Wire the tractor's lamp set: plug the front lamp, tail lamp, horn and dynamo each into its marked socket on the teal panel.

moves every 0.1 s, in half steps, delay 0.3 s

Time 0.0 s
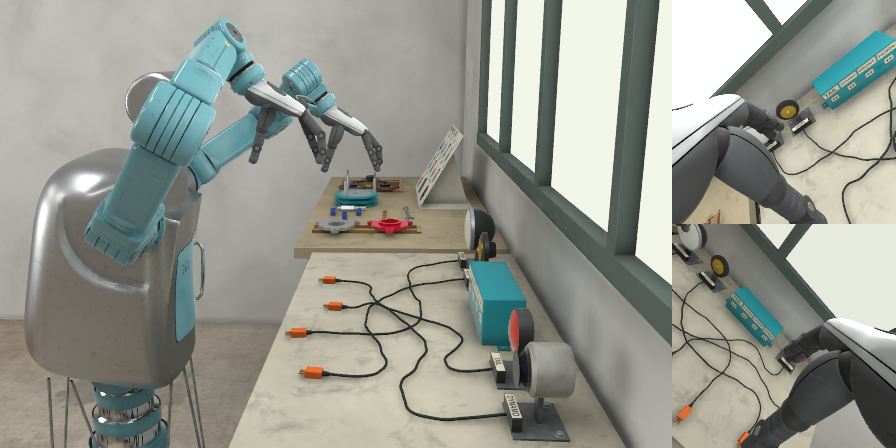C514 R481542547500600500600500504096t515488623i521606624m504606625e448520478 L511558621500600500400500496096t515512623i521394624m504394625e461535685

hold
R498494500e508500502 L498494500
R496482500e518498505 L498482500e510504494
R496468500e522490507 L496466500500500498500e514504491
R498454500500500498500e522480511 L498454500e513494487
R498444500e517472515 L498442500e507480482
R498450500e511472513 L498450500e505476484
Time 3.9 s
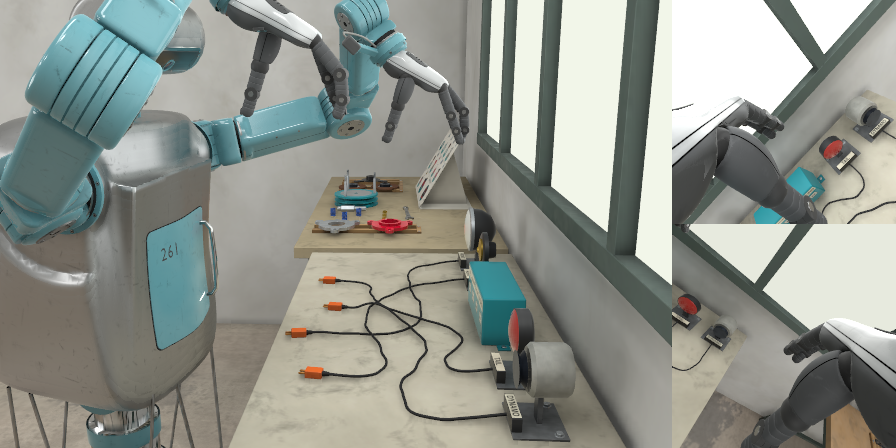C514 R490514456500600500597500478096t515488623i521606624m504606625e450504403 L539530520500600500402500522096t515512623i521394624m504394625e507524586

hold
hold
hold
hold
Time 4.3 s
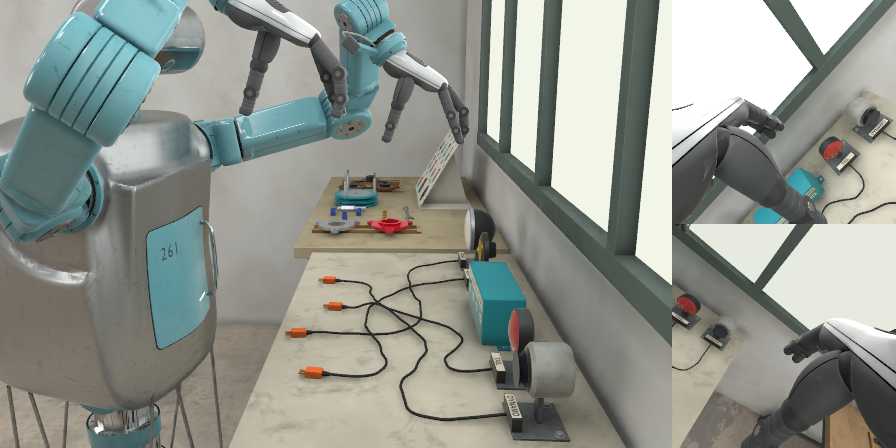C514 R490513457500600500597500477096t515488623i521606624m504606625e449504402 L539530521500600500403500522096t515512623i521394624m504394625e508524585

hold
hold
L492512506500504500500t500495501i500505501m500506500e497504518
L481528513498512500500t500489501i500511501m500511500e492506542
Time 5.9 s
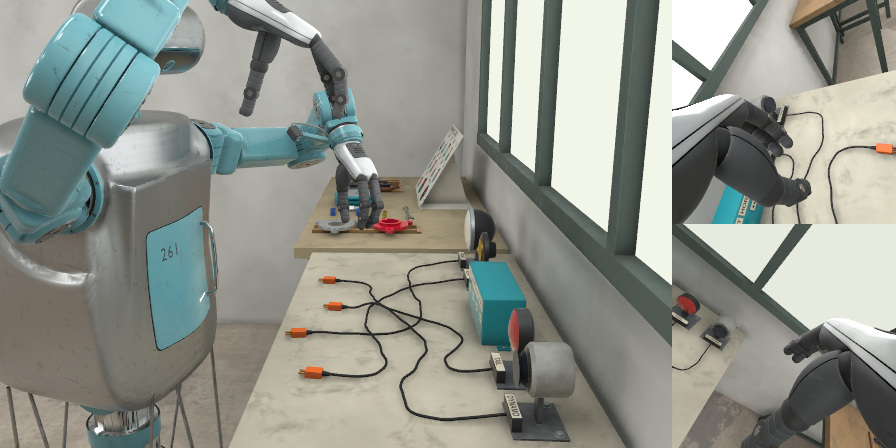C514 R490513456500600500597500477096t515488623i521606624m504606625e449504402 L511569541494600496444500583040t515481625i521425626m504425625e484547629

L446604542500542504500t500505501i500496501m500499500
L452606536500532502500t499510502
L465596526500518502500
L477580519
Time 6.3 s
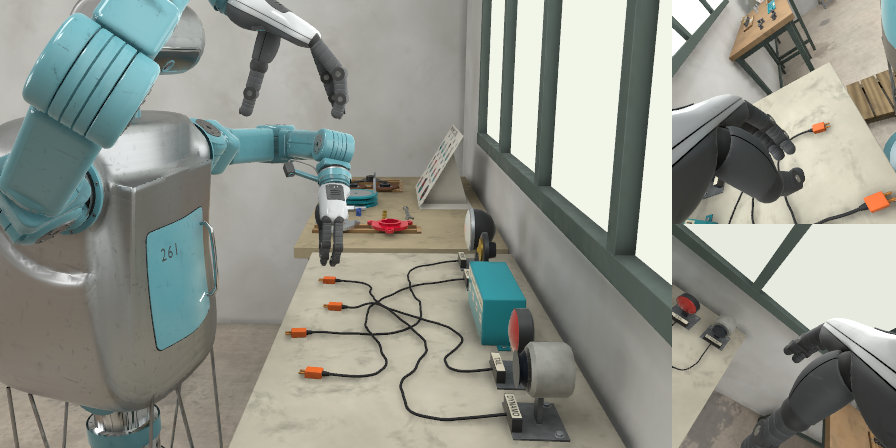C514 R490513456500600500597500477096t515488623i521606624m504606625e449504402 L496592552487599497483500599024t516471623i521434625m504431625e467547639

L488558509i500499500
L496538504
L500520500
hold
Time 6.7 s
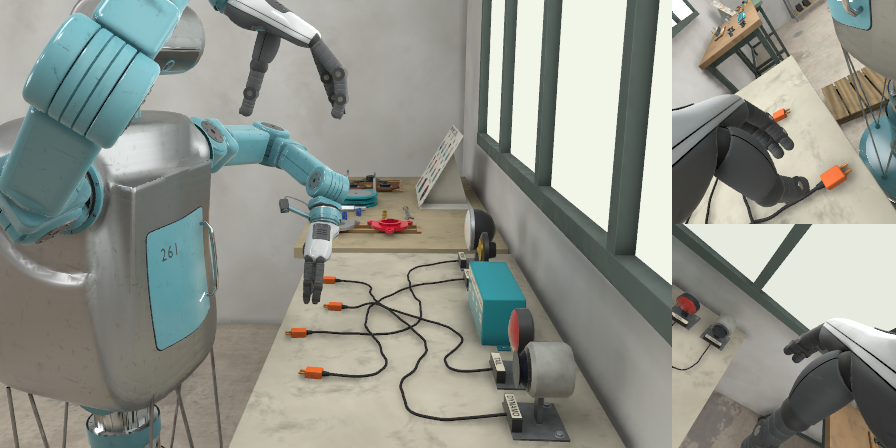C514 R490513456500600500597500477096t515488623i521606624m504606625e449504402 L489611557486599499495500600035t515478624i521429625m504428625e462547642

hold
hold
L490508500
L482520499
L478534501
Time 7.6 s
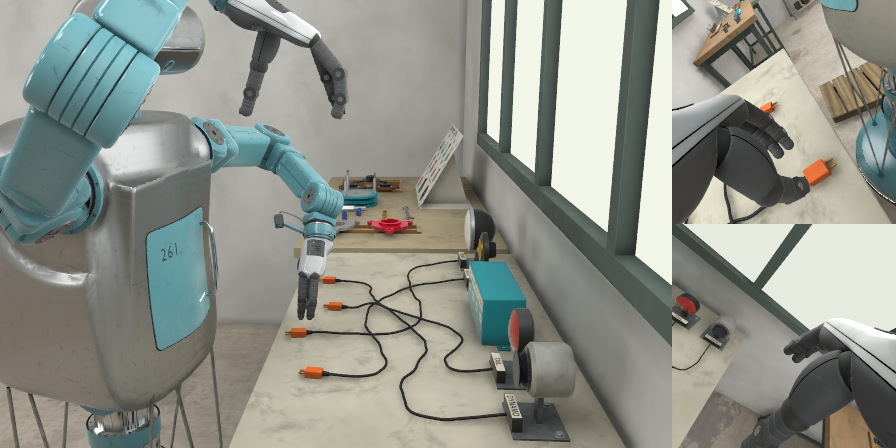C514 R490513456500600500597500477096t515488623i521606624m504606625e449504402 L486619557486599499494500600036t515479624i521428625m504428625e462549641

L498518500t501490498i500506499m500503499
L500510500t500499500i500501500m500501500
Lt501492499i500505499m500503500
Lt499505501i500497501m500500501
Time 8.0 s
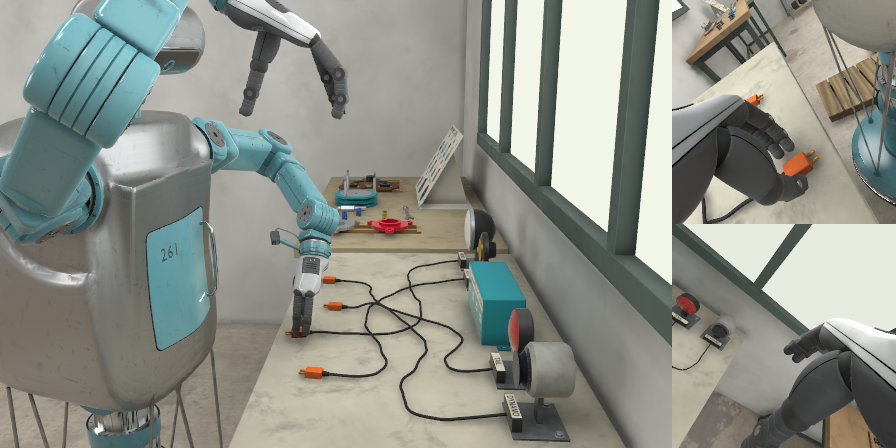C514 R490513456500600500597500477096t515488623i521606624m504606625e449504402 L483627557486599499495500600031t515476624i521431625m504429625e462553641

Lt500501501i500501501m500501501
Lt499499501i500503501m500504501
Li500505500m500505500
Lt500495500i500507500m500506500
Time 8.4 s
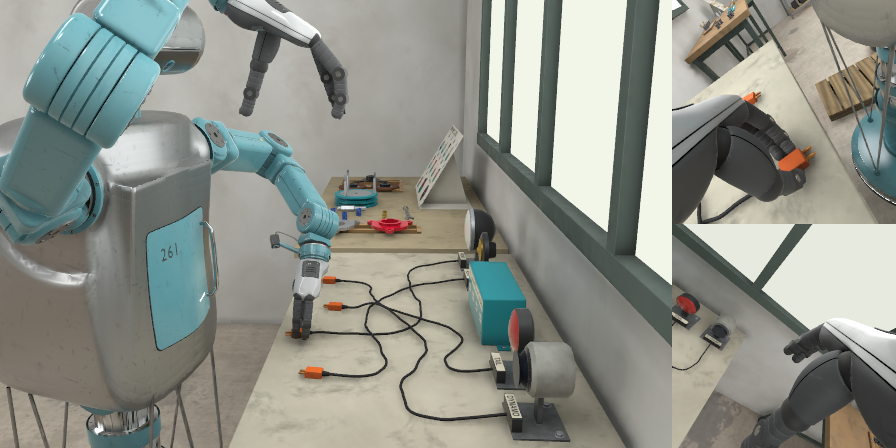C514 R490513456500600500597500477096t515488623i521606624m504606625e449504402 L483629557486599499495500600021t516469623i521435625m504432625e463554640

Lt500499500i500502500m500506500
Lm500506500
Lt501494498i500506498m500501499
Lt501484496i499511497m500502498
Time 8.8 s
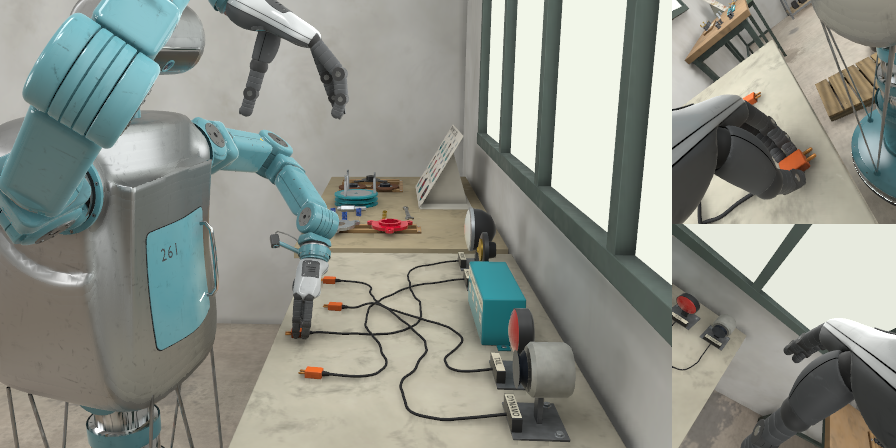C514 R490513456500600500597500477096t515488623i521606624m504606625e449504402 L483629557486599499495500600018t515470625i521437626m504436626e463554641

Lt502476492i499515495m500505497
Lt502476492i499516494m500507497
Lm500508497
Lt503477492
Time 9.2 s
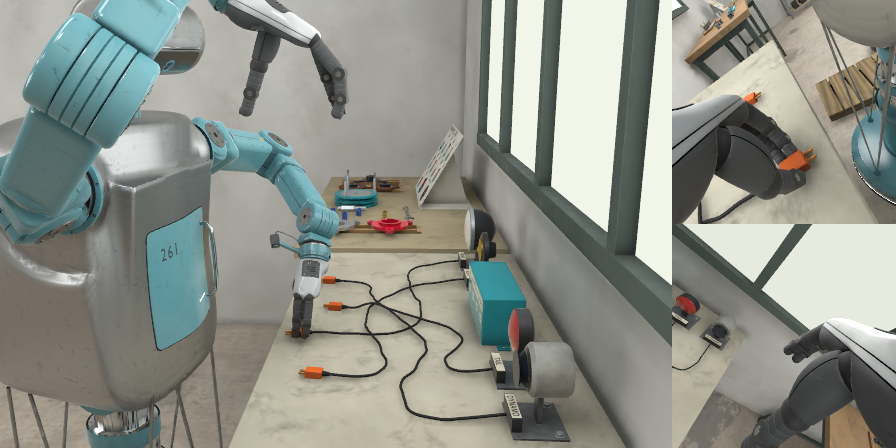C514 R490513456500600500597500477096t515488623i521606624m504606625e449504402 L483629557486599499495500600016t515469625i521439626m504438626e463553641

Li499516494
hold
hold
L504484500
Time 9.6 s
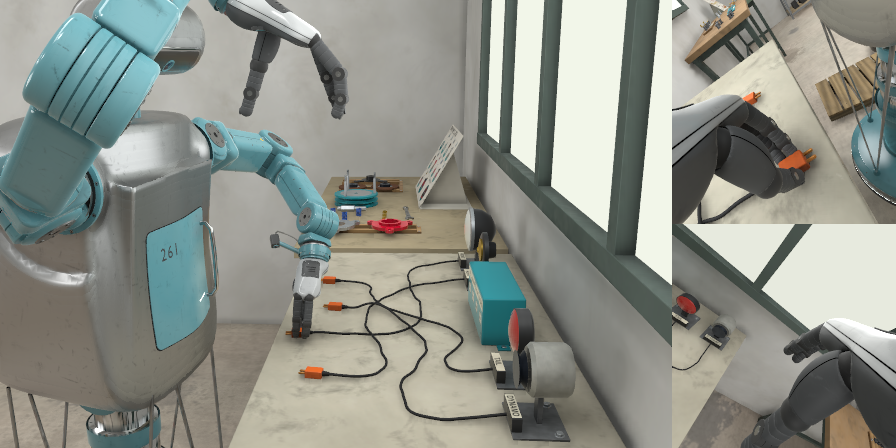C514 R490513456500600500597500477096t515488623i521606624m504606625e449504402 L483629557486599499495500600015t514468624i521439626m504438625e463553641

L512466501
L538450500
L564444499500498500500
L586448502500484500500
L596460506500466500500
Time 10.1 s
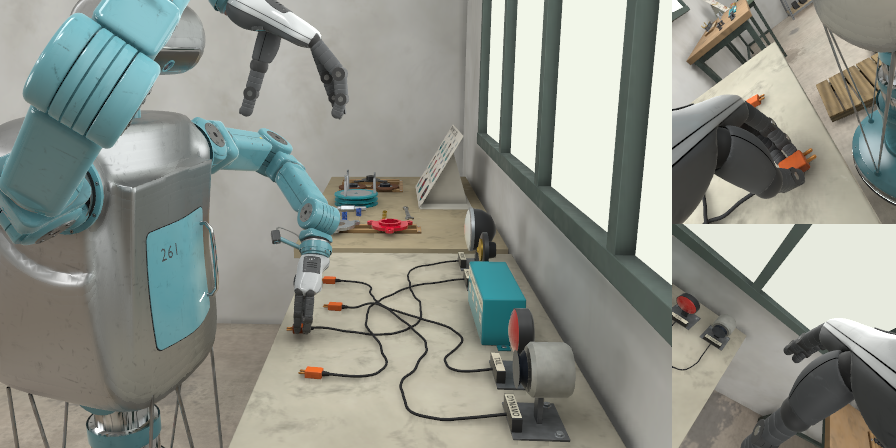C514 R490513456500600500597500477096t515488623i521606624m504606625e449504402 L485625557486599499495500600015t514468625i521439626m504438625e462552641

L590474510500438500500
L573484513502414498500
L557488513500408498500
L548490510498410498500
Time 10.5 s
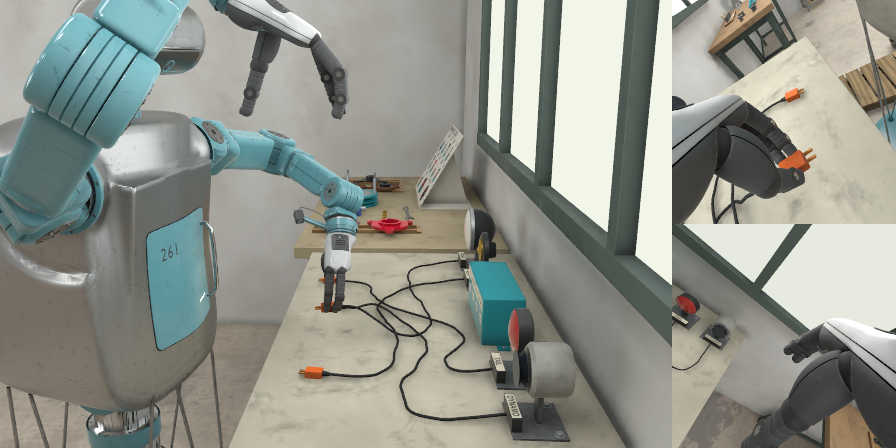C514 R490513456500600500597500477096t515488623i521606624m504606625e449504402 L501615558486599498483500599015t514468625i521439626m504438625e466552640

L544494510500412500500
L544496510500408500500
L544498510498404498500e527528483
L546496510498400496500
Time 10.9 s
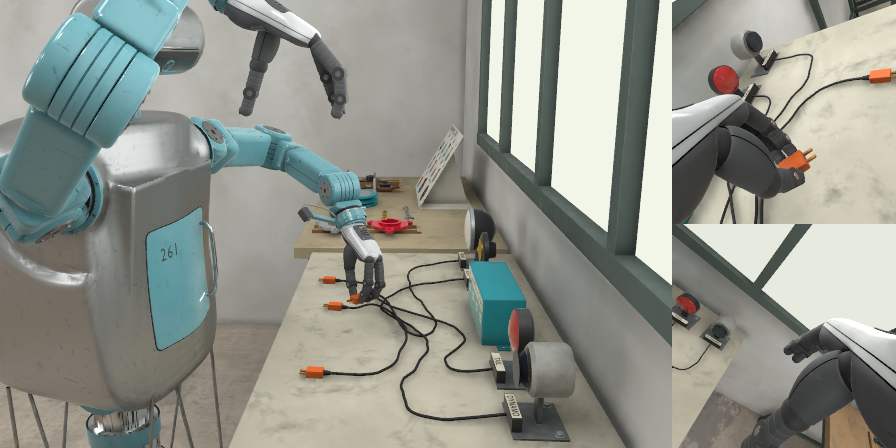C514 R490513456500600500597500477096t515488623i521606624m504606625e449504402 L514612560490599490429500570015t514468625i521440626m504438625e463549641

L543498512500398498500
L541500512500396500500
L539502512500396500500
L540504510502396498500
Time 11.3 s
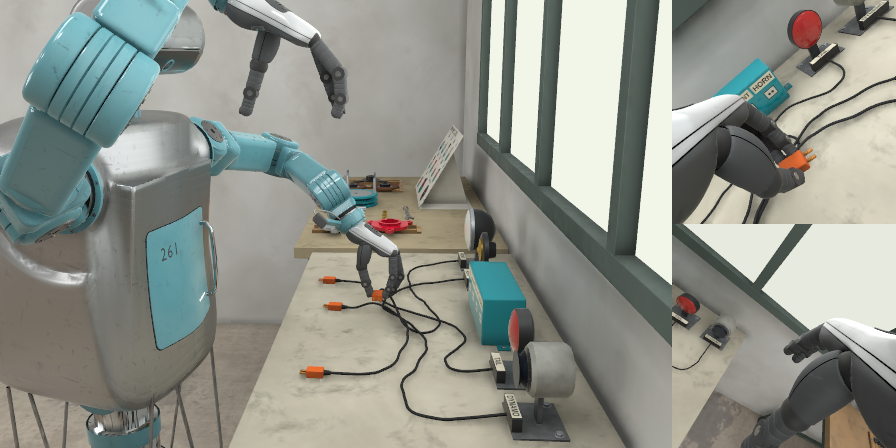C514 R490513456500600500597500477096t515488623i521606624m504606625e449503402 L524611562499599486400500509015t514468625i521440626m504438625e468555638

L534508510502402500500e562552411
L526508505502420500500e563500433
L522508503502434500500e568444453
L524506505500438500500e564426459
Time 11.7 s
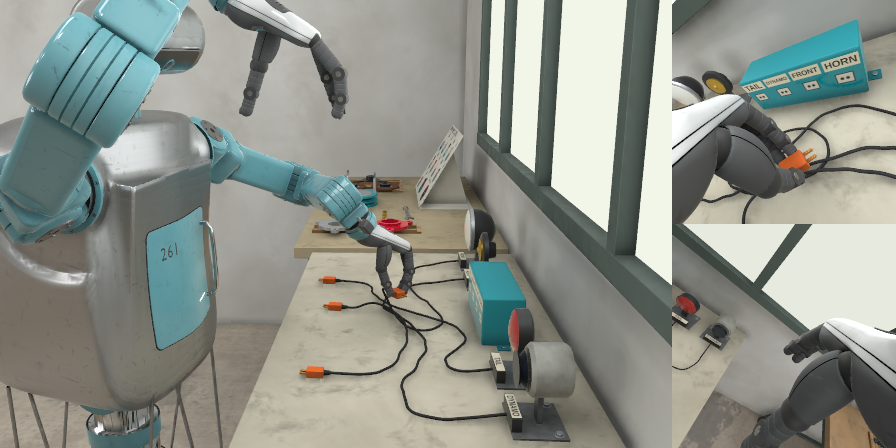C514 R490513456500600500597500477096t515488623i521606624m504606625e449503402 L533611565510599488421501439015t514468625i521440626m504438625e481570623

L524508507500436500500e554436454
L522510505500442500500e540458456
L520510503500460500500e526482465
L514510501500478500500
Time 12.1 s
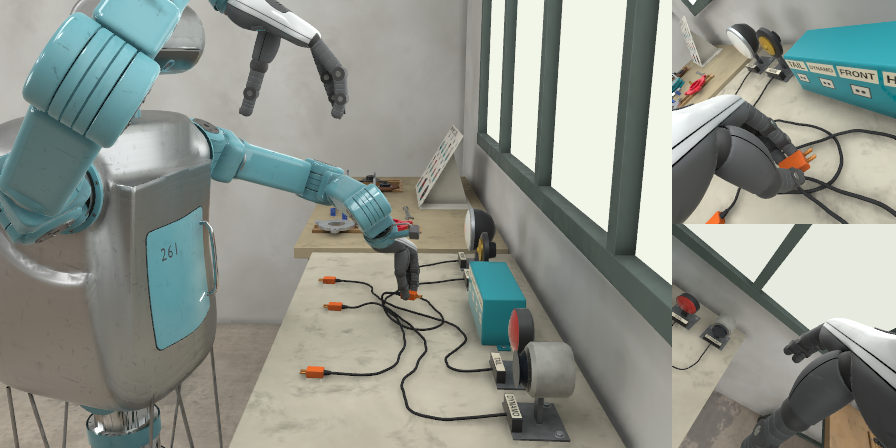C514 R490513456500600500597500477096t515488623i521606624m504606625e449503402 L538613566514599495458501409015t514468625i521439626m504439625e495564611

L506508500
L502502500500498500500
hold
hold
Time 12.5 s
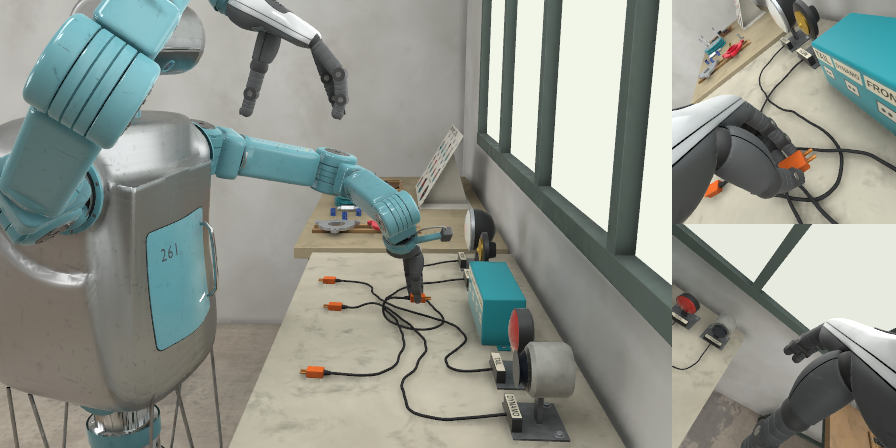C514 R490514456500600500597500477096t515488623i521606624m504606625e449504402 L543615567515599500494501400015t514468625i521439626m504439625e501558604

L514506497
L530512495
L546514494500502498500
L556514495
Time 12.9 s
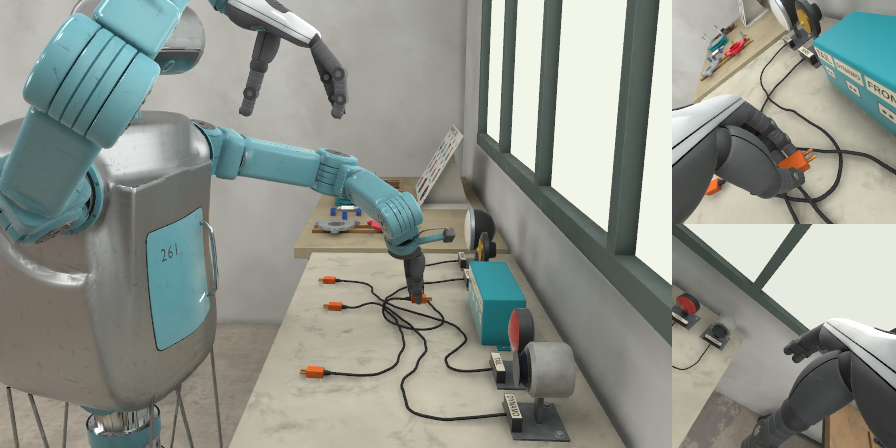C514 R490513456500600500597500477096t515488623i521606624m504606625e449504402 L543615567515599500495501400015t514468625i521439626m504439625e501559604

L560510493502502498500
L560506493502502498500
L550502494
L536500498
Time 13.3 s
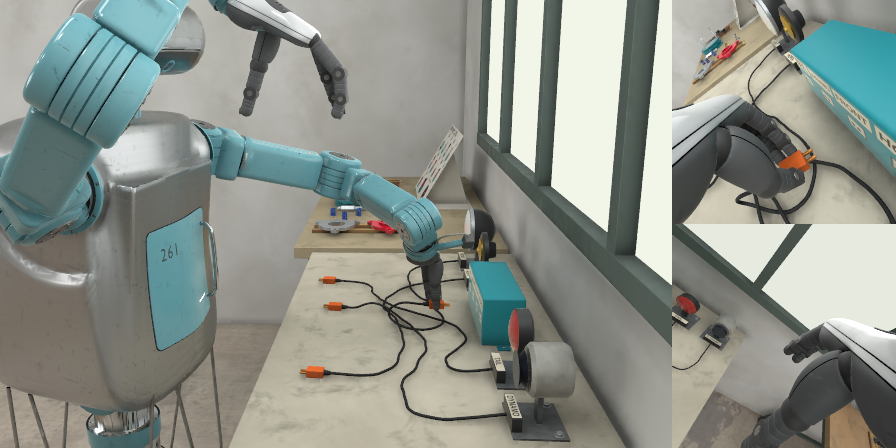C514 R490513456500600500597500477096t515488623i521606624m504606625e449504402 L554618566516599500494501400015t514468625i521439626m504439625e503560599

L526500499
L520500499
L516500497e505492488
L514500497
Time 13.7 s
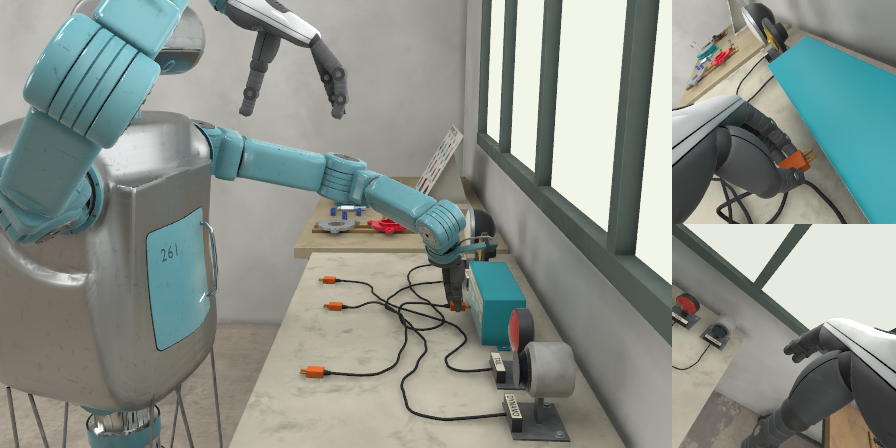C514 R490513456500600500597500477096t515488623i521606624m504606625e449504402 L563619565516599501493502400015t514468625i521439626m504439625e505559592

hold
L506500498
hold
hold
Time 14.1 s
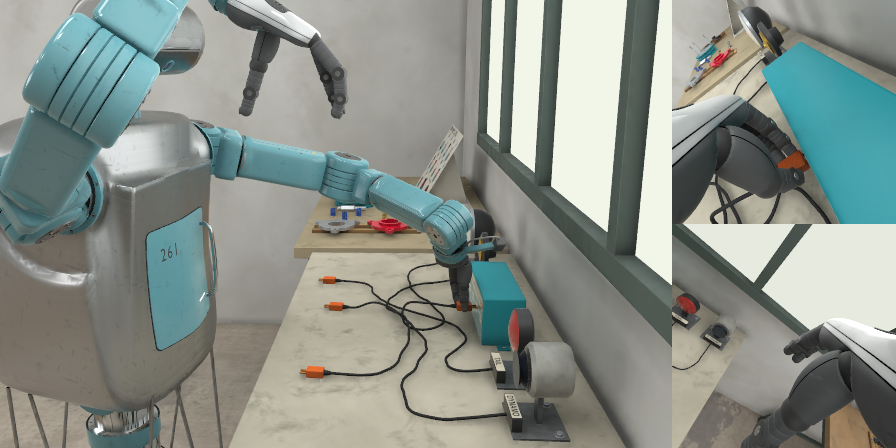C514 R490513456500600500597500477096t515488623i521606624m504606625e449504402 L566619565516599501493502400015t514468624i521439626m504439625e506558589

Lt505471488i499520492m501509496
L504500494500498498500t508456475i499531484m501515493
L506500492500496498500t510447464i499538478m501519490
L508500492500494500500t510448464i499538477
L512500493498492500500i499539477m502520490
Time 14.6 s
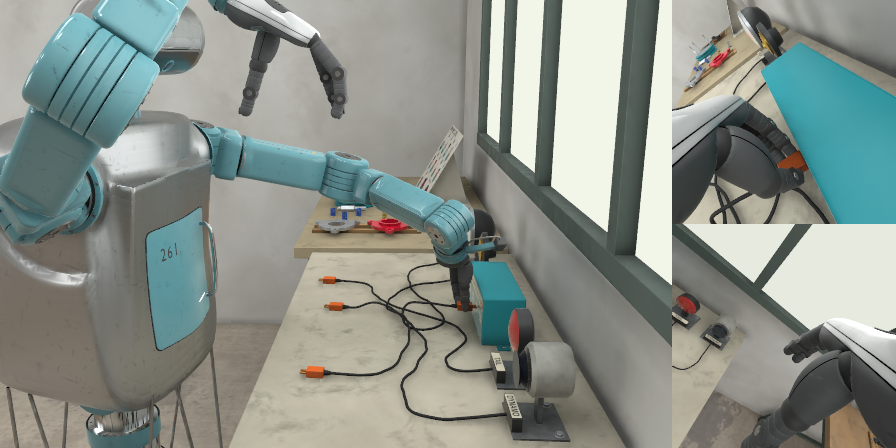C514 R490513456500600500597500477096t515488623i521606624m504606625e449504402 L566619565516599501494502400014t514468624i520439626m504439625e506558589

L514500493498492498500
L514500493498494498500
L518500491498494498500
L520500491498494498500
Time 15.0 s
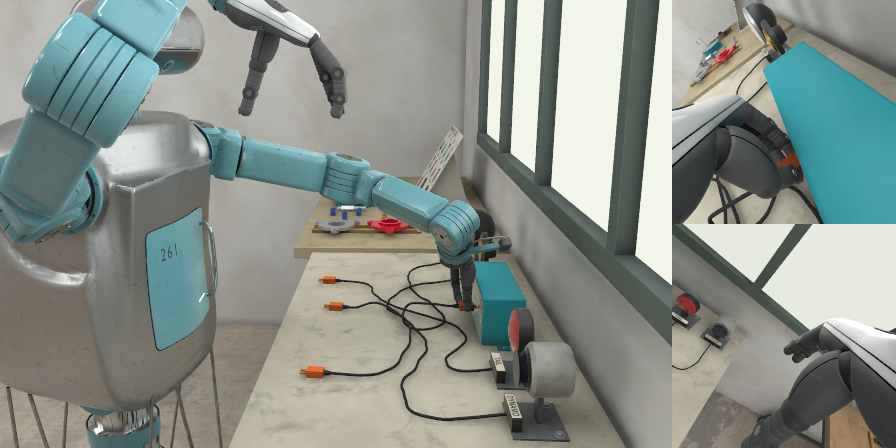C514 R490513456500600500597500477096t515488623i521606624m504606625e449504402 L567619564516599502498502400013t514466624i520439626m503438625e507559586

L521500489500494498500i498539476m498522488
L519500489498496498500
L519500489498496498500
L517500489
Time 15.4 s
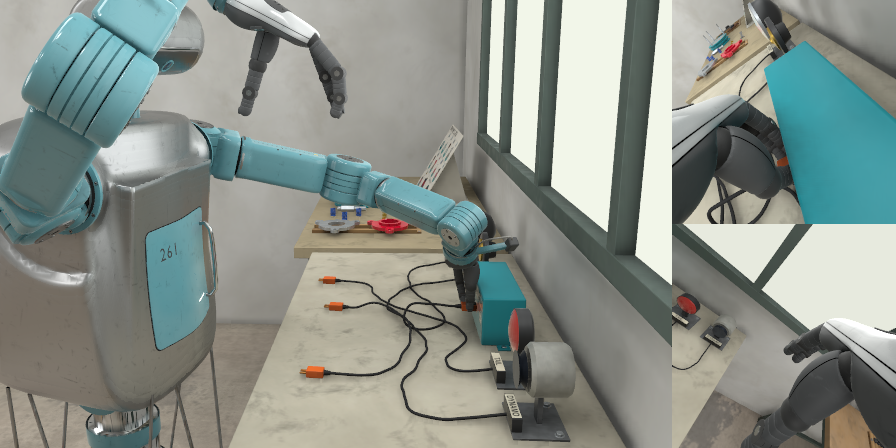C514 R490513457500600500597500477096t515488623i521606624m504606625e449504402 L569619564515599503505503400013t511466623i521439626m507437626e508559582

hold
hold
L508500490498510496500
L502500492498516496500
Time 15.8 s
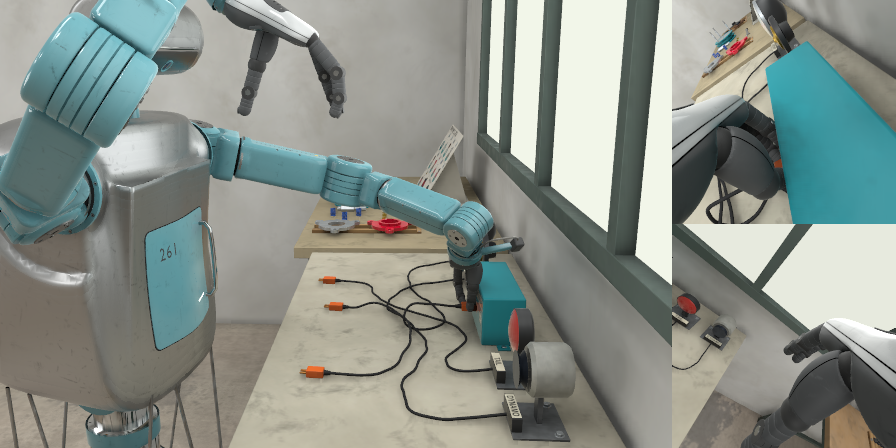C514 R489513457500600500597500477096t515488623i521606624m504606625e449504402 L570619564515599505509503400013t507465623i521439626m502436626e508559579

L498498496496520498500
L494498498498518500500t514450465m503522489
L494498496498514500500
L494498496498510500500
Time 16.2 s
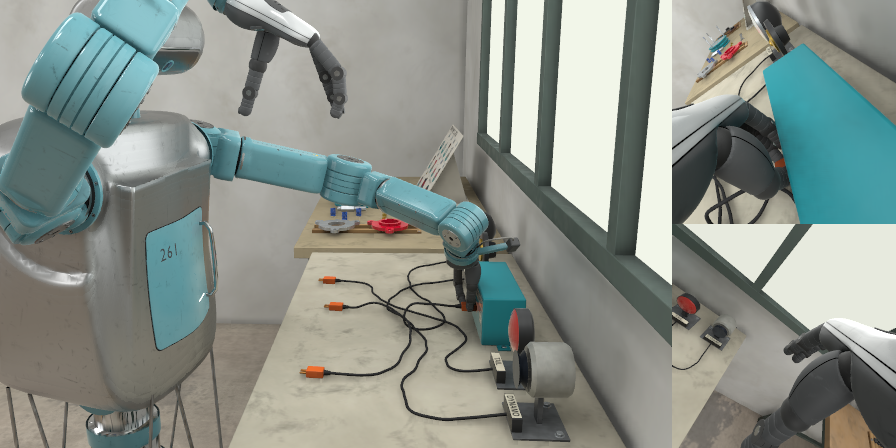C514 R490513457500600500597500477096t515488623i521606624m504606625e449504402 L569619564516599503502503400013t509465623i521439626m502436626e508559581

L492498496
hold
L494498496
hold
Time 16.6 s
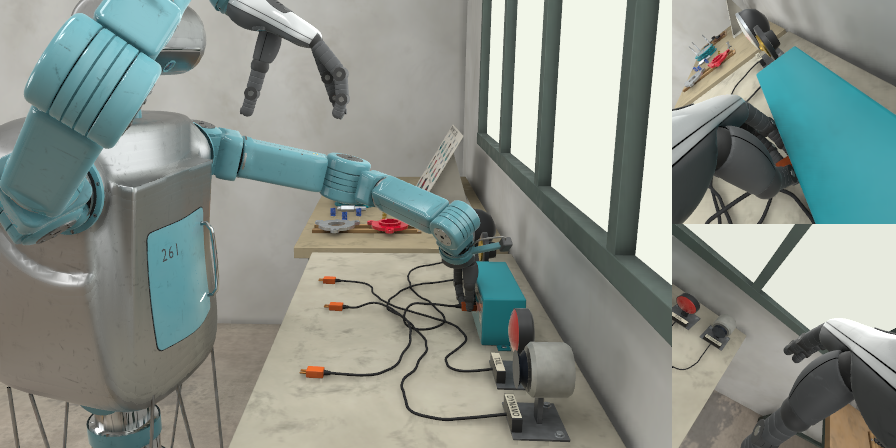C514 R490513456500600500597500477096t515488623i521606624m504606625e449504402 L569619565517599501494502400013t512466624i521439626m501438625e507559587

L498498500500500500500
hold
Lt510449464m504520490
hold
L500500500500500500500
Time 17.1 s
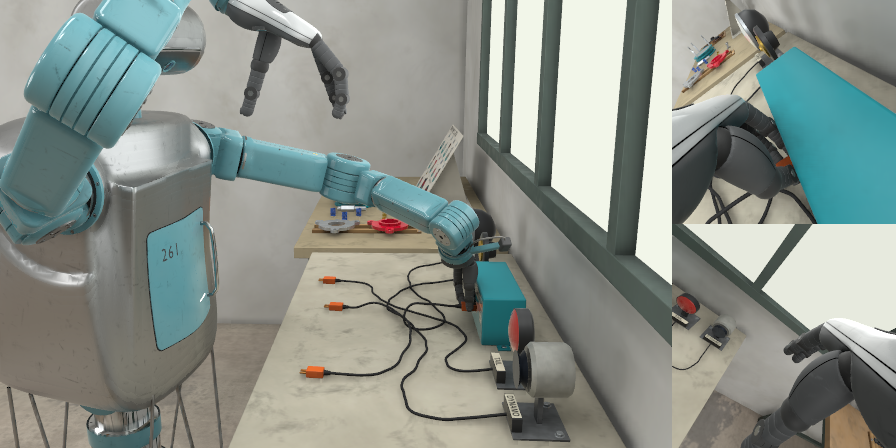C514 R490513456500600500597500477096t515488623i521606624m504606625e449504402 L569619565517598501493502400013t512466624i521439626m501438625e507559587

hold
Lt510449465i498539477
hold
Lt509449466i498537478
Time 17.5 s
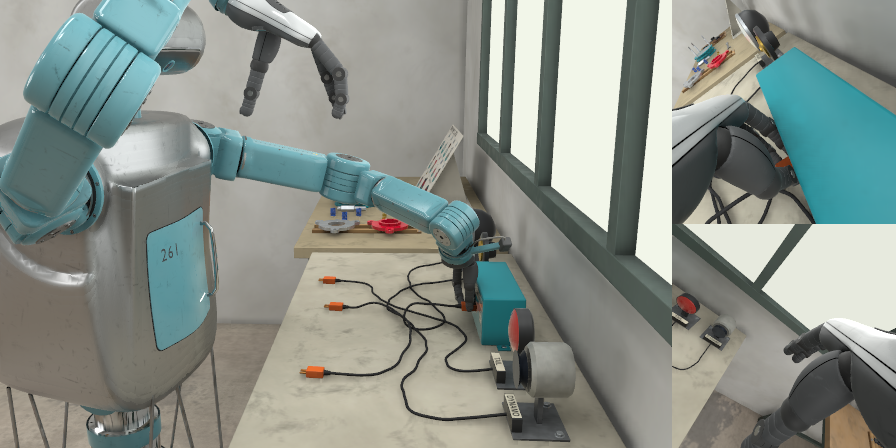C514 R490513456500600500597500477096t515488623i521606624m504606625e449504402 L569619565517598501494503400013t511467624i521439626m499438625e507559587

Lt503473489i499520492m504510496
Lt501500500i501500500m500501500
Lt500501500i500499500m499499500
Lt500501500i500498500m499498500
Lt500501499i500498499m499498499
Lt500502499i500497499m499497499
Lt502507500i500494500m501494500
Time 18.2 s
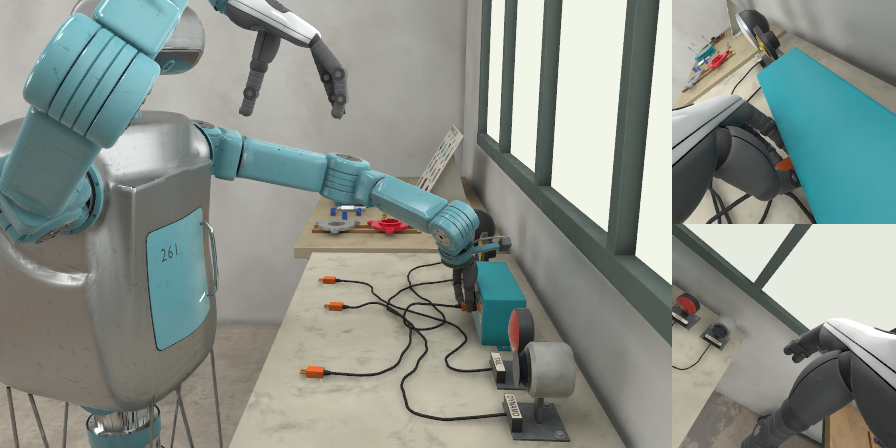C514 R490513456500600500597500477096t515488623i521606624m504606625e449504402 L569619565517598501494503400018t511469624i521437626m499437626e507559587

Lt503505501i500495500m503496500
Lt503502501i500498500m504499500
Lt502501500i500499500m503500500
L496490500t501504500i500496500m503497500
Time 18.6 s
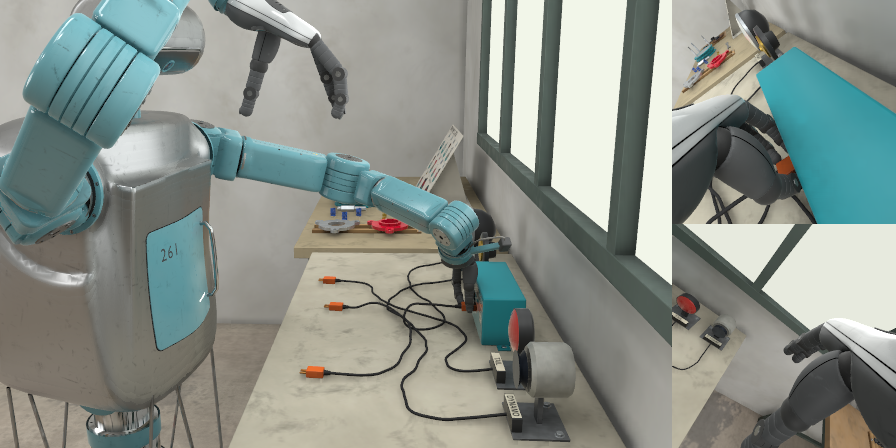C514 R490513456500600500597500477096t515488623i521606624m504606625e449504402 L569619565517598501494502400024t512472623i521434625m498433625e507559587

L492474498500502502500t501504500
L486458503500510502500i500498500
L475446513500522502500
L467448527500546500500
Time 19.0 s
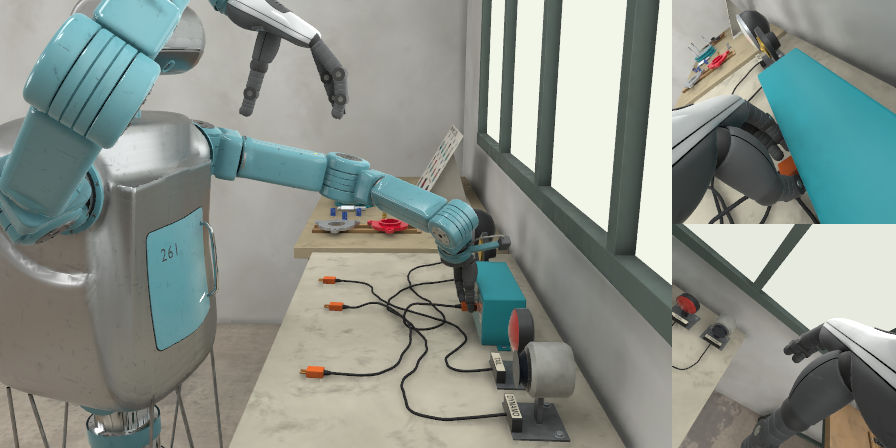C514 R490513456500600500597500477096t515488623i521606624m504606625e449504402 L569618565517598501493502400033t515477624i521429625m503430625e507559587

L460458538498572500500
L452474550500588502500e430466637
L447482554500594502500e408464638
L445488558500592502500
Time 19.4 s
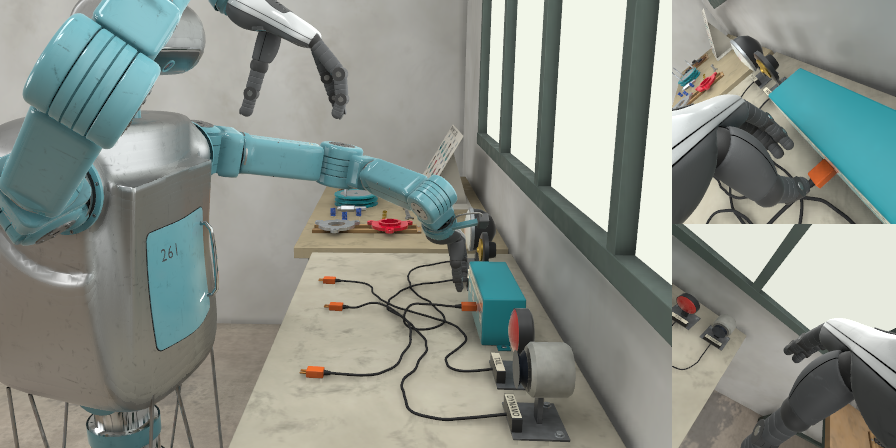C514 R490513456500600500597500477096t515488623i521606624m504606625e449504402 L563607568517599497469502405036t515479624i521428625m504428625e504554599

L447492564500590502500
L447496570500590502500
L445500572500590504500
L449502568500580502500
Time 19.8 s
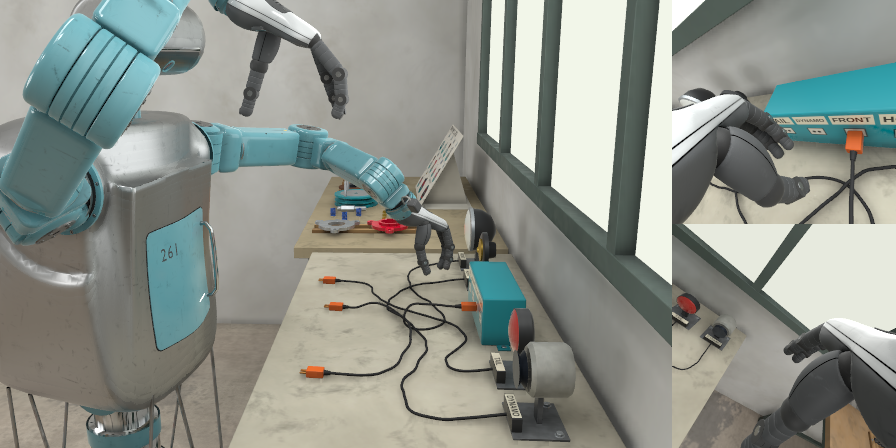C514 R490513456500600500597500477096t515488623i521606624m504606625e449504402 L552604579510599488417502445036t515479624i521428625m504428625e486547627

L457504562498568500500
L461504556498560500500
L461504556500558500500
L461506556502558500500
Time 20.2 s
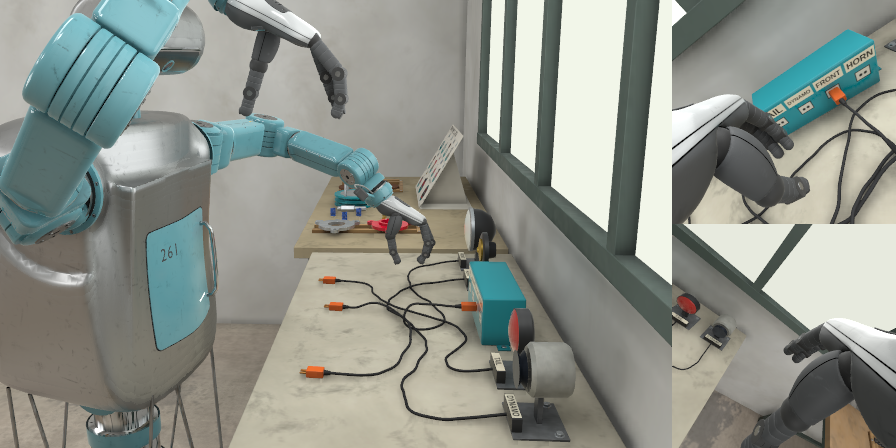C514 R490513456500600500597500477096t515488623i521606624m504606625e449504402 L540604593501599485400501502036t515479624i521428625m504428625e460542643

L461508556502558500500
L455510560502564502500
L449512566500572502500
L445512572500578500500
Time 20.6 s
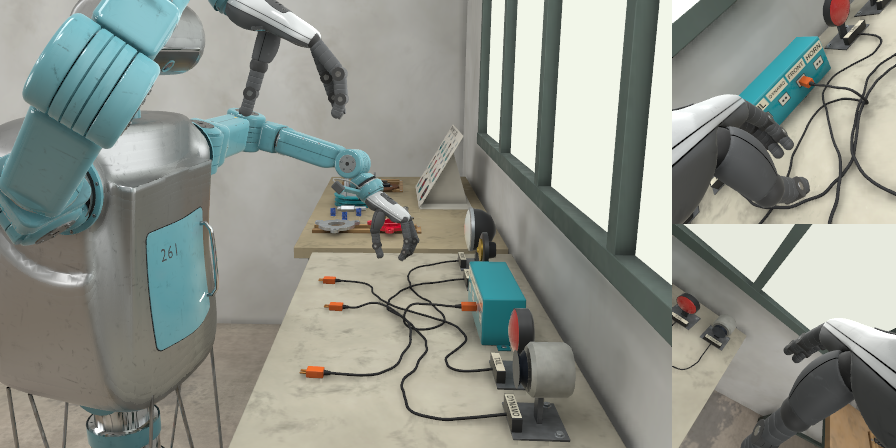C514 R490513456500600500597500477096t515488623i521606624m504606625e449504402 L532605605495599487410501543036t515479624i521428625m504428625e448539646

L440516575500580500500
L439520573500582500500
L439524569500582500500
L443524557502574500500
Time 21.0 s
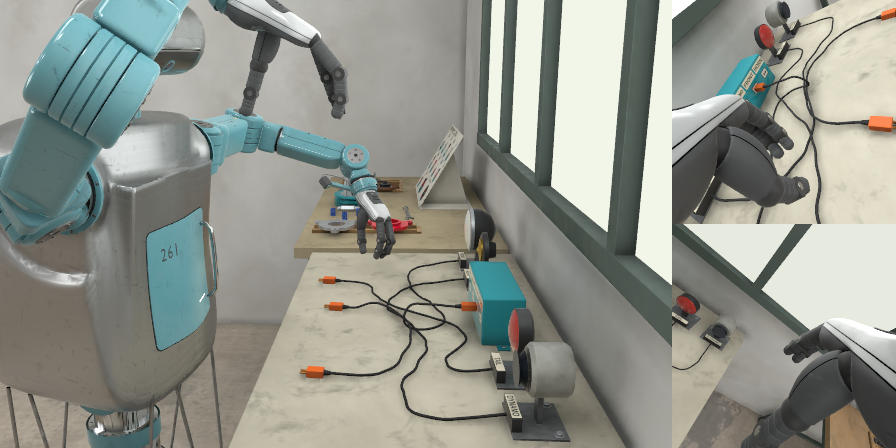C514 R490513456500600500597500477096t515488623i521606624m504606625e449504402 L520607620489599492442500582036t515479624i521428625m504428625e446540646

L450524542502564502500
L461522526502550502500
L473518515502536502500
L486510505502520500500
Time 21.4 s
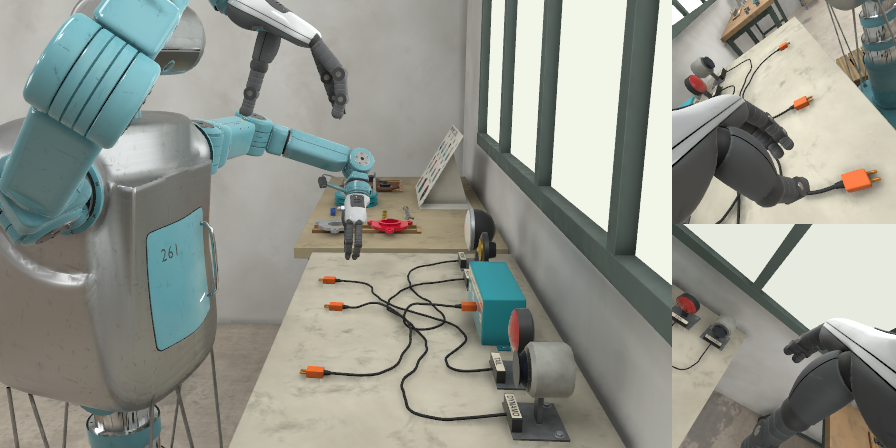C514 R490513456500600500597500477096t515488623i521606624m504606625e449504402 L508612634487599498493501600036t515479624i521428625m504428625e452541645

L494504502
hold
hold
L498502500
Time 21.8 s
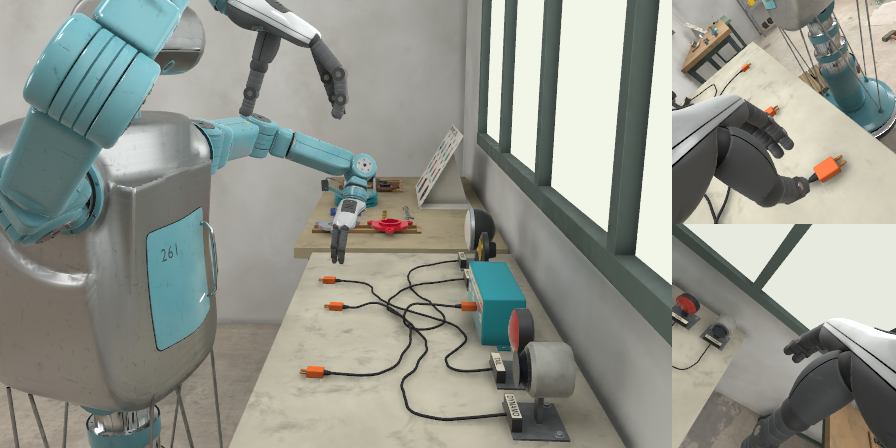C514 R490513456500600500597500477096t515488623i521606624m504606625e449504402 L503615637487599502515500599036t515479624i521428625m504428625e454542644

L492510500500502502500
L482520501
L478536501500504500500
L478546501500504500500t500499500i500501500
L486546501t500494499i500504499m500501500
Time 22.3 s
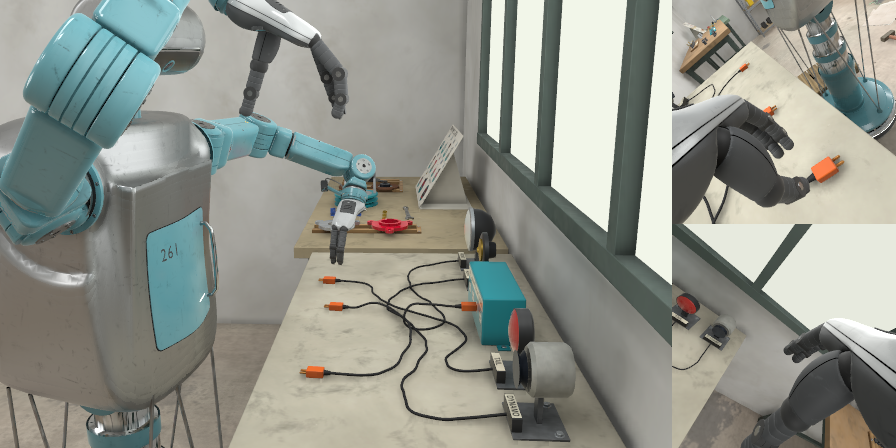C514 R490513456500600500597500477096t515488623i521606624m504606625e449504402 L502616637486599502516500599036t515479624i521428625m504428625e454542645

L494540502t500498500i500503500m500502500
L498530500t500497500i500502500m500501500
L498518500t501490498i500506499m500503499
L500508500t500499500i500501500m500501500
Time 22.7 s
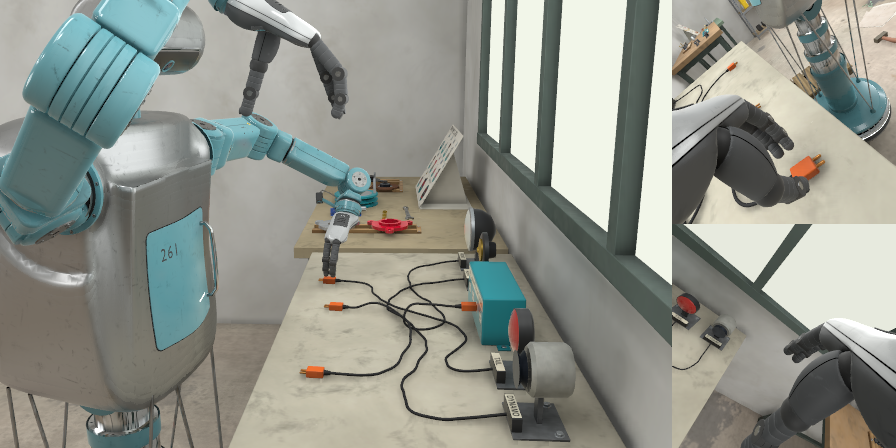C514 R490513456500600500597500477096t515488623i521606624m504606625e449504402 L498624637486599502518500598033t515477624i521429625m504428625e455543644

L500502500t500493499i500505499m500503500
Lt499505502i500497501m500500501
Lt500502501i500501501m500501501
Lt500498501i500503501m500504501
